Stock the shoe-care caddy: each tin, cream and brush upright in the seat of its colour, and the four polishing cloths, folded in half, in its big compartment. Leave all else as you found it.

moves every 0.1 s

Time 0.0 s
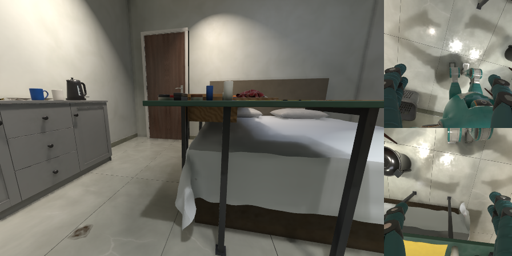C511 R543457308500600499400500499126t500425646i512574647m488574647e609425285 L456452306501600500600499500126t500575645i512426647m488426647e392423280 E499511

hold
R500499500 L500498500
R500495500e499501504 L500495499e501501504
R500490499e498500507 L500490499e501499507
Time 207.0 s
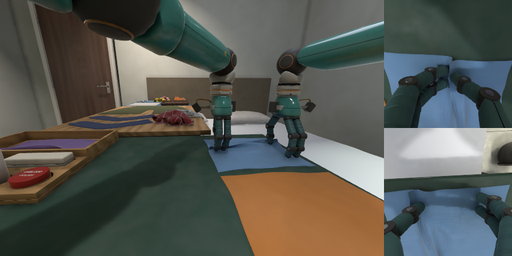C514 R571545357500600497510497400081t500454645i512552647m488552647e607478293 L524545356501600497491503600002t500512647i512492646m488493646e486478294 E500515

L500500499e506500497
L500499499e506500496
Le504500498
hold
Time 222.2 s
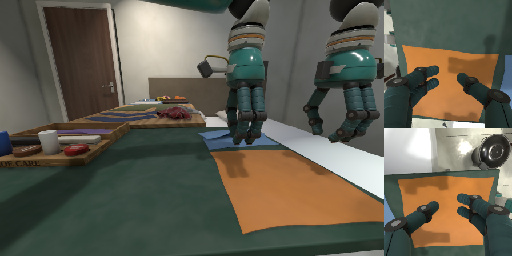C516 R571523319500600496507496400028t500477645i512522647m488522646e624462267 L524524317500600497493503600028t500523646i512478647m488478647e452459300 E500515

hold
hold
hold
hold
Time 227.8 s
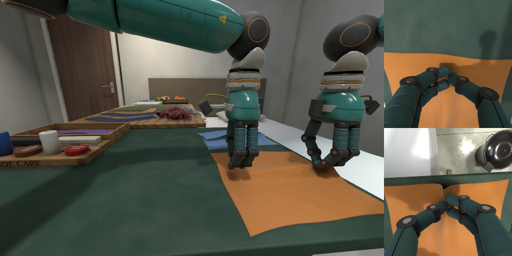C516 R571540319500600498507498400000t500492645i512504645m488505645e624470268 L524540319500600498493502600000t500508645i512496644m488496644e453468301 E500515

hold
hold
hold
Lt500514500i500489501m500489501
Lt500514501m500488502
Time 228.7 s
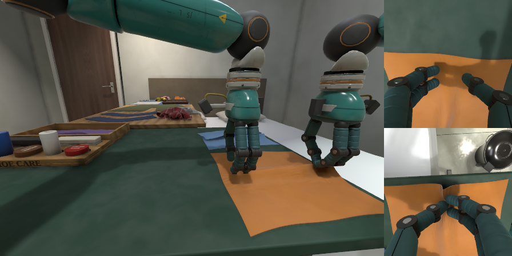C516 R571540319500600498507498400000t500492645i512504645m488505645e624470268 L524539319500600498493502600040t500534646i512477647m488476647e453468301 E500515

Li500487500m500487500
Li500487500m500488500
hold
hold
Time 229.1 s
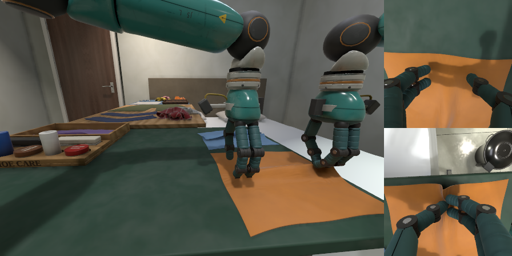C516 R571540319500600498507498400000t500492645i512504645m488505645e624470268 L524539319500600498493502600057t500539646i512464647m488465647e453468301 E500515

hold
hold
L501502498
L501505497501500500500
L501506495
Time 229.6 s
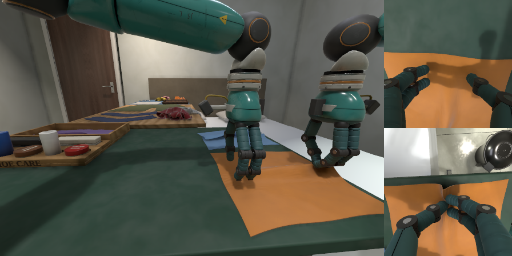C516 R571540319500600498507498400000t500492645i512504645m488505645e624470268 L525540318500600498493502600059t500539646i512462647m488463647e454468301 E500515

L501506495501500500500
L501506496
L501505497
L501504498
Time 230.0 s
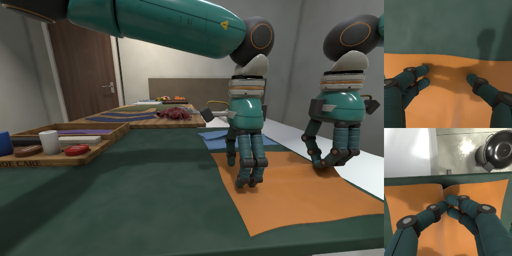C516 R571540319500600498507498400000t500492645i512504645m488505645e624470268 L525543316500600500493500600059t500539646i512462647m488463647e454469301 E500515

L500504499
L500504500
L500503501
L500502501
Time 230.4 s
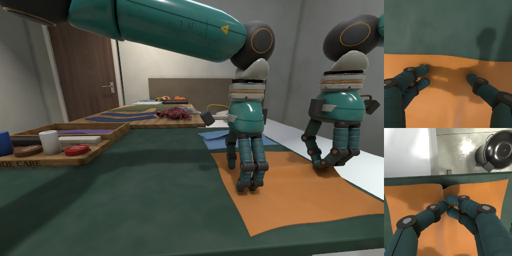C516 R571540319500600498507498400000t500492645i512504645m488505645e624470268 L525544316500600500493500600059t500539646i512462647m488463647e454470301 E500515

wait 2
Lt500483500i500513500m500512500
Lt500486502i500510502m500510502
Lt500486501i500510501m500510501
L500502499500500500500t500484500i500511501m500511501
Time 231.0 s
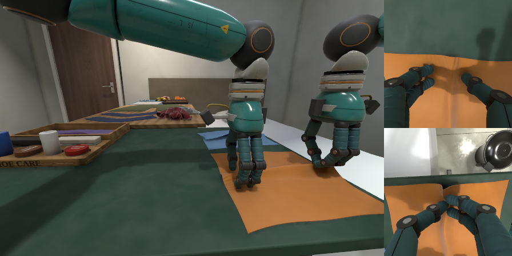C516 R571540319500600498507498400000t500492645i512504645m488505645e624470268 L525544316500600500493500600043t500530647i512469648m488470648e454470301 E500515

Lt500482498i500513499m500513499
Lt500483498i500513499m500513499
Li500514498m500513498
Li500514498m500512498
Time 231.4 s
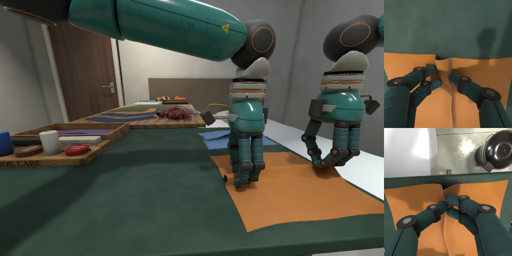C516 R571540319500600498507498400000t500492645i512504645m488505645e624470268 L525544316500600499493501600014t500511646i512476649m488485647e454470301 E500515

L499503502i500514498
Li500514498
Li500513498
hold
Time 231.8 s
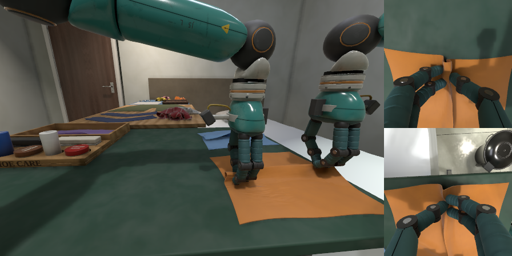C516 R571540319500600498507498400000t500492645i512504645m488505645e624470268 L525544316500600499493501600006t500511646i512484648m488491647e454470301 E500515

hold
L499502502
L499501502i500508497
L499500502
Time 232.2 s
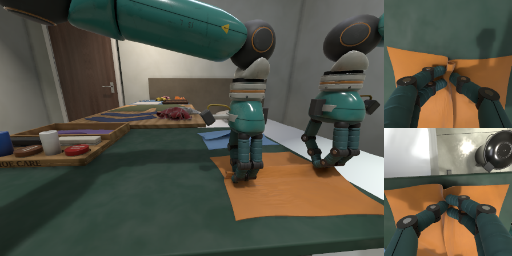C516 R571540319500600498507498400000t500492645i512504645m488505645e624470268 L525544316500600500493500600004t500511646i512488648m488491647e454470301 E500515

L499499501
hold
Li500503499
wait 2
Rt500486501i500511502m500512502
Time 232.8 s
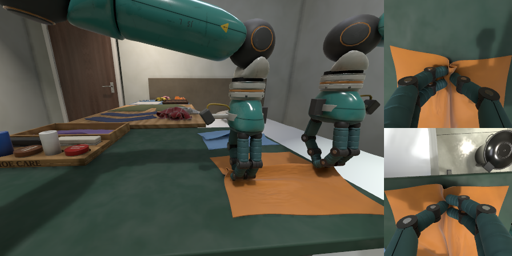C516 R571540319500600498507498400000t500492645i512504645m488505645e624470268 L525544316500600500493500600002t500511646i512492646m488492646e454470301 E500515

Ri500511501m500511501
Rt500487500i500511501m500511501
Ri500512501m500511501
Rt500497500
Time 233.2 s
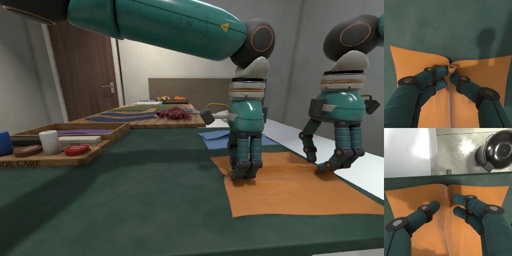C516 R571540319500600498507498400022t500477645i512517646m488517646e624470268 L525544316500600500493500600002t500511646i512492646m488492646e454470301 E500515

hold
hold
hold
hold
R500502501
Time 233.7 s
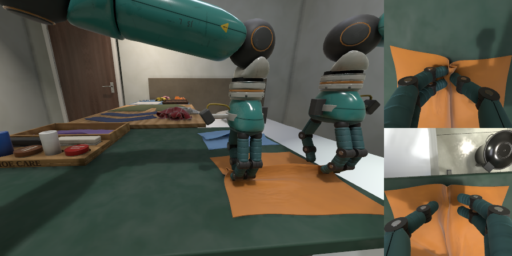C516 R571540319500600498507498400029t500476646i512523647m488523647e624470268 L525544316500600500493500600002t500511646i512492646m488492646e454470301 E500515

R500505501
R500506501
R500506501
R500505501
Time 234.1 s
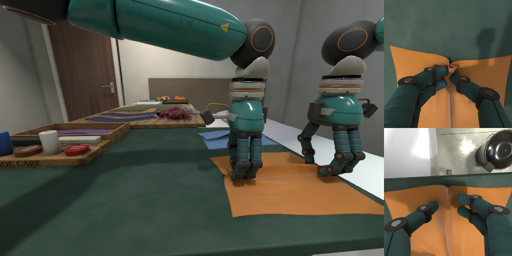C516 R571542320500600498507498400029t500476646i512523647m488523647e624471268 L525544316500600500493500600002t500511646i512492646m488492646e454470301 E500515

R500504501
hold
hold
hold
R500502499
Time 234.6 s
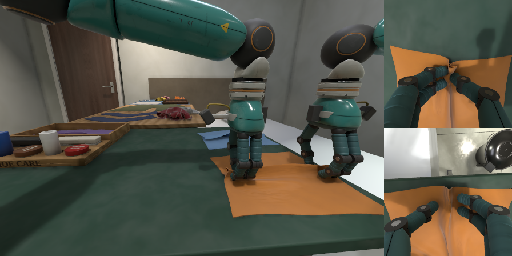C516 R571543320500600498507498400029t500476646i512523647m488523647e623471268 L525544316500600500493500600002t500511646i512492646m488492646e454470301 E500515

hold
R500502499
R500502499
hold
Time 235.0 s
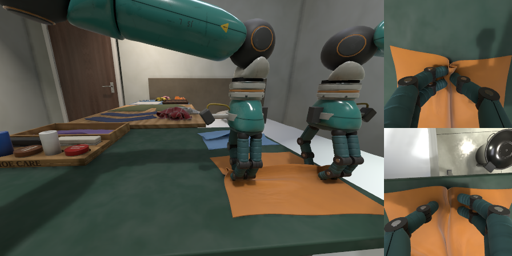C516 R571544320500600499507499400029t500476646i512523647m488523647e624472268 L525544316500600500493500600002t500511646i512492646m488492646e454470301 E500515

hold
Rt500509500i500491500m500491500
Rt500514499i500490500m500490500
Rt500515499i500489500m500489500
Rt500511499i500488499m500489499
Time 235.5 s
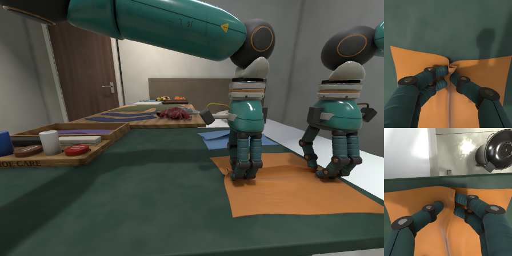C516 R571544319500600498507498400012t500487645i512518648m488514647e624472268 L525544316500600500493500600002t500511646i512492646m488492646e454470301 E500515

Ri500488498
hold
hold
hold
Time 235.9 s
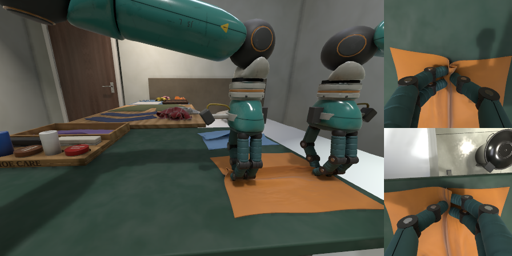C516 R571544319500600498507498400000t500492645i512510647m488507646e624472268 L525544316500600500493500600002t500511646i512492646m488492646e454470301 E500515

hold
R500500501 L500499500
R500499501 L500499500499500500500
R500498500 L500498500
R500497500m500499499 L499498500
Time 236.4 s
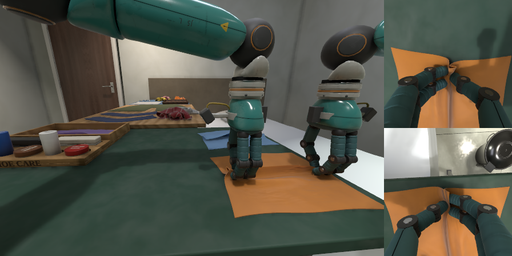C516 R571544319500600498507498400000t500492645i512508646m488507646e624472268 L525543316500600499493501600002t500511646i512492646m488492646e454469301 E500515

R501495500e500494500 L499497500
R501494500 L500496500
R500491500501500500500 L500493500
R500489500 L500490500
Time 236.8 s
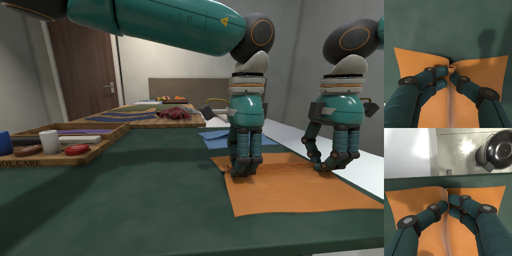C516 R572541319500600498507498400000t500492645i512507646m488507646e624469268 L525542316500600499493501600002t500511646i512492646m488492646e453468301 E500515

R500487500501500500500 L500489500501500500500
R500487500501500500500 L500488500
R500485500 L500486500
R500483499 L499484501
